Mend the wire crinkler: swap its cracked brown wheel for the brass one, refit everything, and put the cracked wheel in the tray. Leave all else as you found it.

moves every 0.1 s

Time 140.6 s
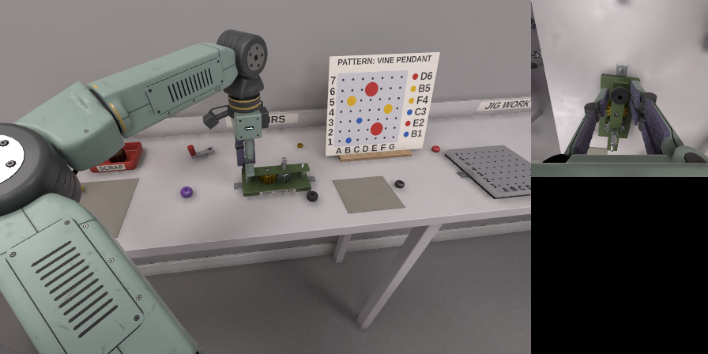C541 R490592371500600500476500597034e436543299

hold
hold
hold
hold
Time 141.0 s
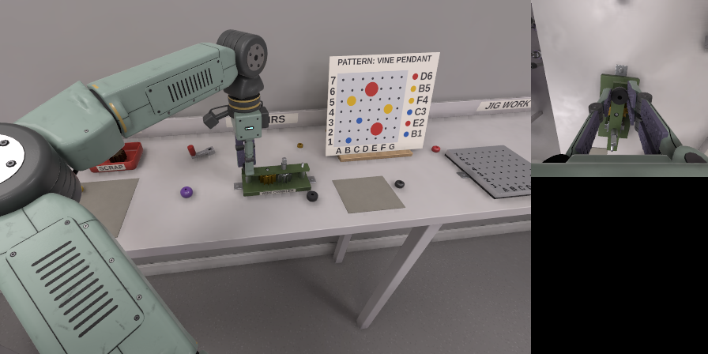C541 R490592371500600500476500597025e436543299

hold
hold
R500500500500504500500
R500500500500524500500
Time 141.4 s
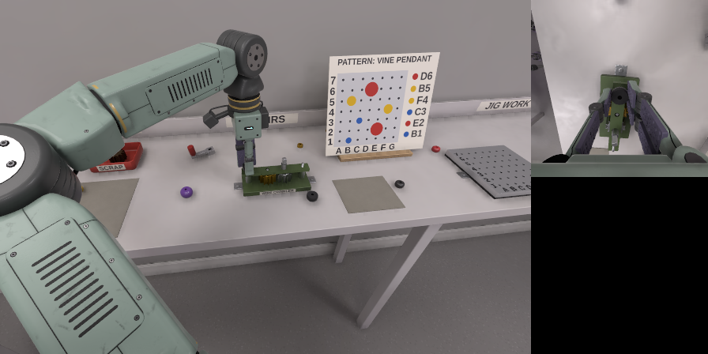C541 R490592371500600500481500598024e436543299

R500500500500544500500
R500500500500555500500
R500500500500558500500
R500500500500558500500e498517507
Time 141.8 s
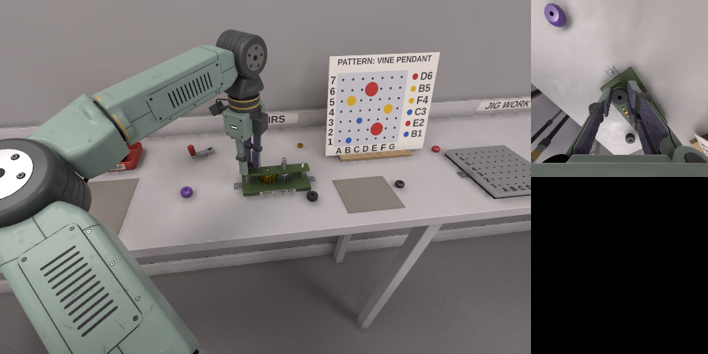C541 R490592371500600500548500588024e434548301

R500500500500558500500
R500500500500558500500e500504502
R500500500500557500500
R500500500500558500500e500502501
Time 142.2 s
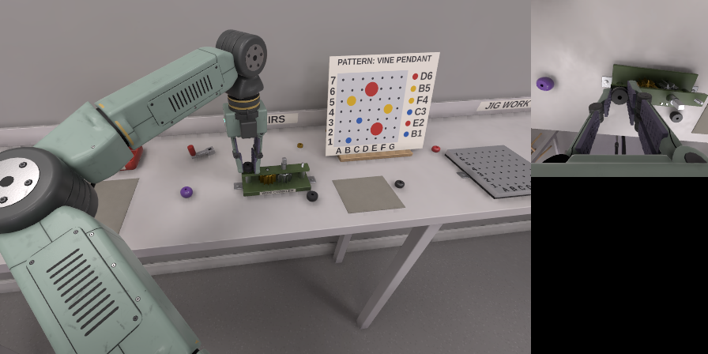C541 R490592371500600500599500513024e434552303

R500500500500557500500e501495499
R500500500500557500500
R500500500500558500500e500499500
R500500499500559500500e501498500
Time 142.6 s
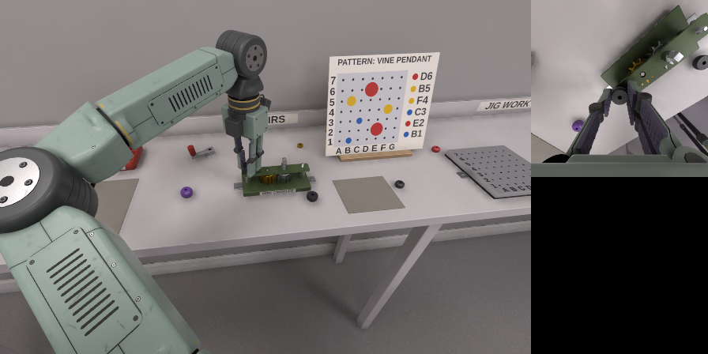C541 R490592371500600500576500435024e434552303

R500500499500559500500
R500499499500558500500e500502501
R500499499500557500500e500498500
R500499499500558500500
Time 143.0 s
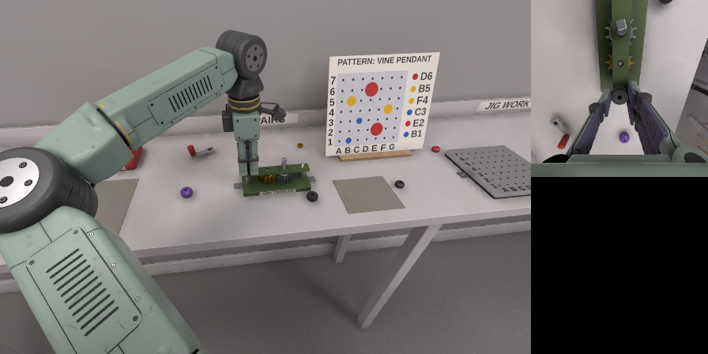C541 R490592371500600500514500401024e434552303

R500499499500559500500e501496499
R500499499500558500500
R500499499500559500500e501500501
R500499499500558500500e500497499
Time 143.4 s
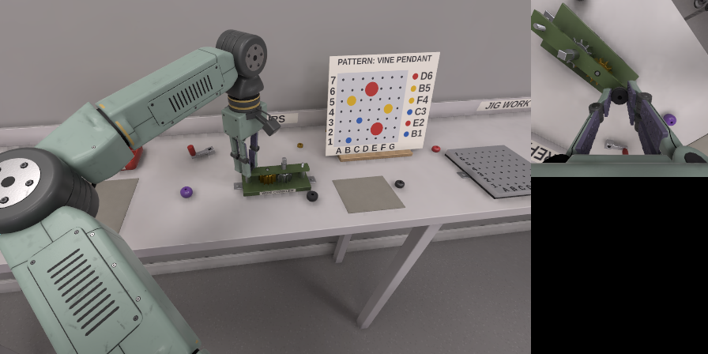C541 R490592371500600500427500431024e434552303

R500499499500558500500
R500499500500558500500e500500500
R499499500500559500500e501497499
R499499500500558500500
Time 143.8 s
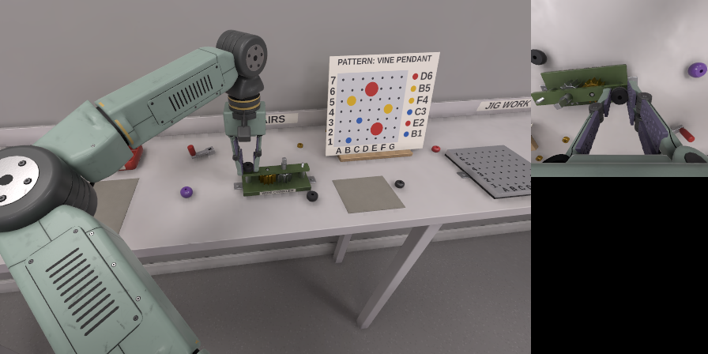C541 R490592371500600500400500498024e434551303

R499499500500554500500
R500499500500535500500
R500499500500513500510
hold
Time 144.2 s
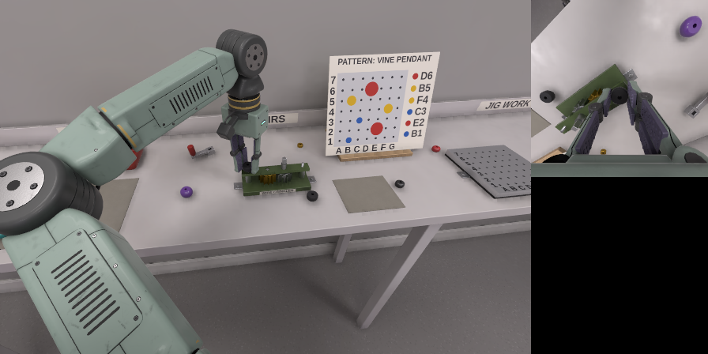C541 R490592371500600500412500547026e434554304

hold
R500501500500500500500
hold
hold
hold
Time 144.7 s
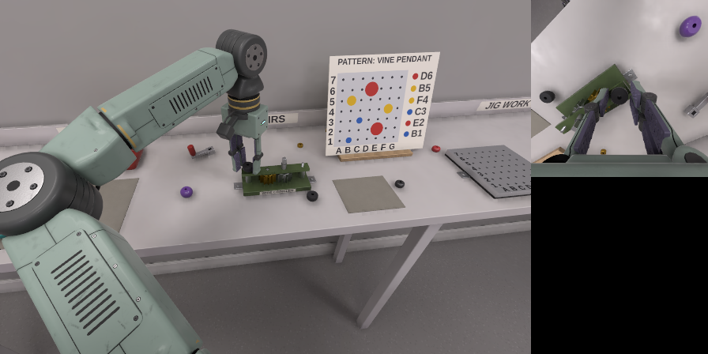C541 R490592371500600500412500547035e434554304

R500500500500477500500
R500500500500454500500
R500500500500444500500
R500499500500442500500e502482494
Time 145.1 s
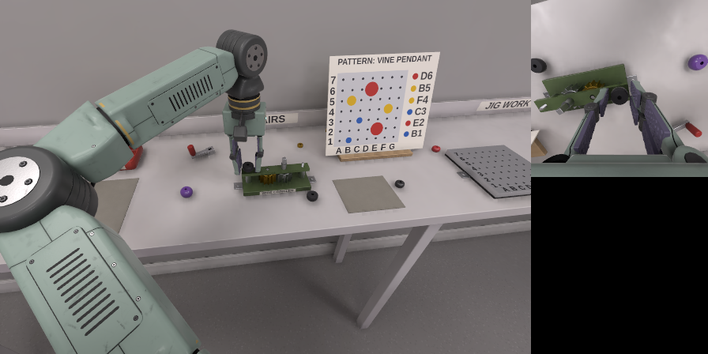C541 R490592371500600500400500507035e434551303

R500500500500442500500
R500500500500441500500
R500500500500442500500
R500499500500443500500e502491496
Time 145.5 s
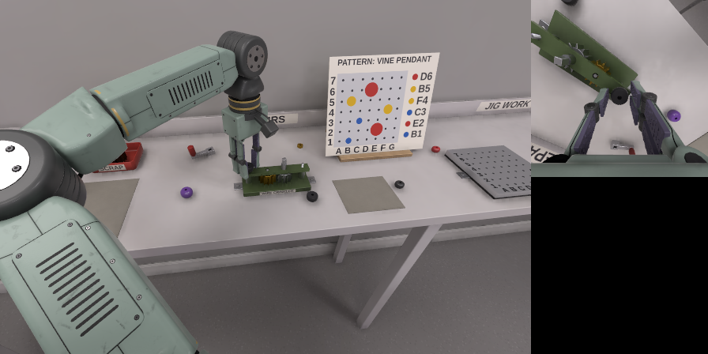C541 R490592371500600500436500424035e435544300

R500499499500442500500e500497498
R500500500500443500500
R500500500500443500500e500500500
R500500500500443500500e499503500
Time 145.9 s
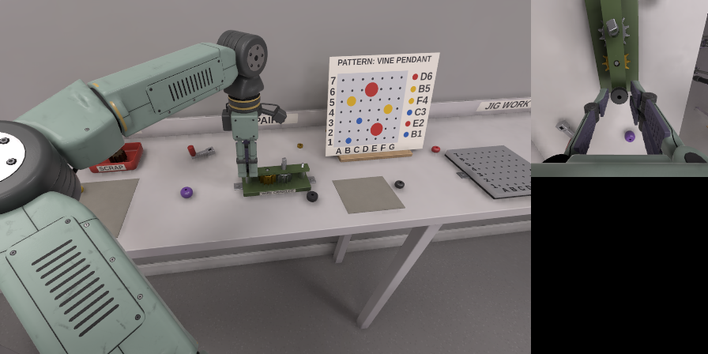C541 R490592371500600500503500400035e436543300

R500501500500442500500e498506501
R500500501500442500500
R500500500500442500500e499502501
R499499500500442501500e500500500
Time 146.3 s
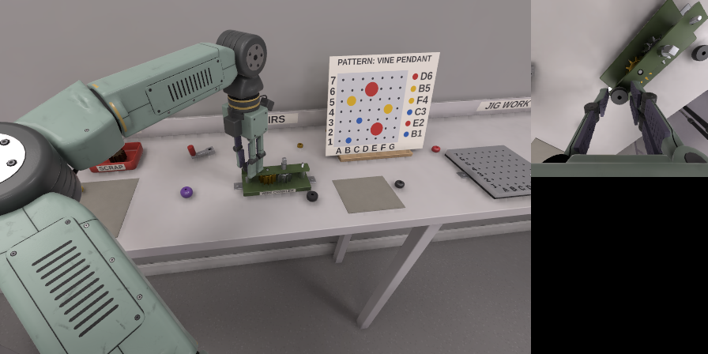C541 R490592371500600500583500444035e435543300

R500500500500442501500e500501500
R500500500500442500500e500499499
R500500500500442500500e500498499
R500500500500441500500e500500500
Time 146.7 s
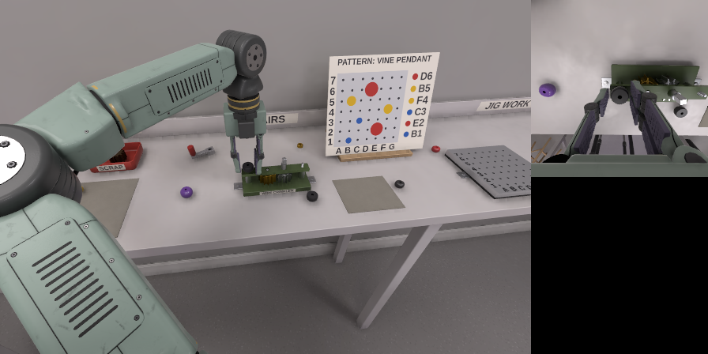C541 R490592371500600500597500524035e436543300

R501500500500443500500e500500500
R500500500500442500500e499504501
R499500500500442501500
R500500500500442500500e500502501
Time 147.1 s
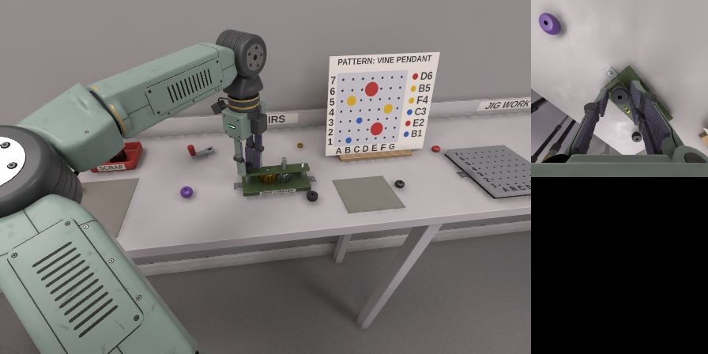C541 R490592371500600500549500587035e436543299

R500500500500441500500e500500500
R500501500500445500500
R500500500500465500500
R500499499500487500500
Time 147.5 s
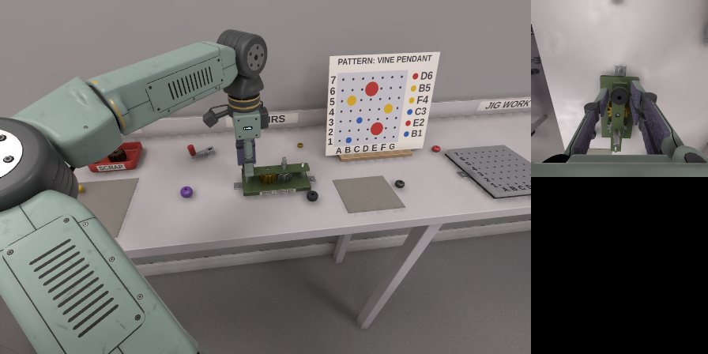C541 R490592371500600500479500598035e436541299

hold
R500500500500500500465
hold
hold
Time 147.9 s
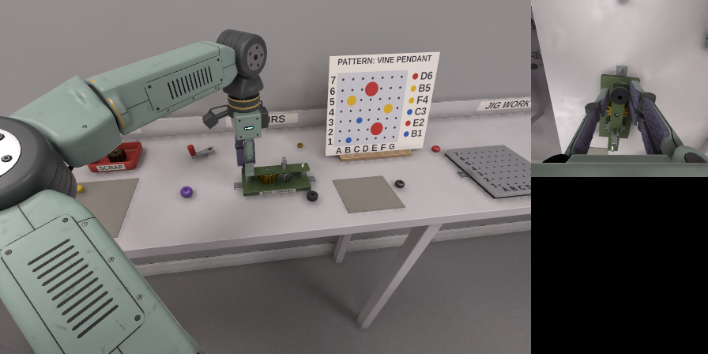C541 R490592370500600500477500597029e436540299

hold
R500500500
hold
hold
